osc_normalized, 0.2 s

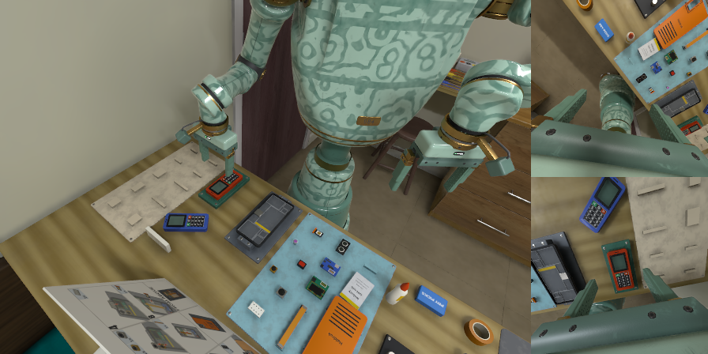R 156 -382 946, 0 -1 -100, -63 -78 0, 80. L 343 60 1086, 0 0 -100, 0 -100 0, 110. Base. Camera 709 -303 1483, -69 7 -72, 3 100 7

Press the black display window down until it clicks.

[0.000, -0.005, 0.131, -0.003, -0.006, 0.012, -0.45, 0.000, 0.000, 0.000, 0.000, 0.000, 0.000, -1.00, 0.000, 0.000, 0.000]
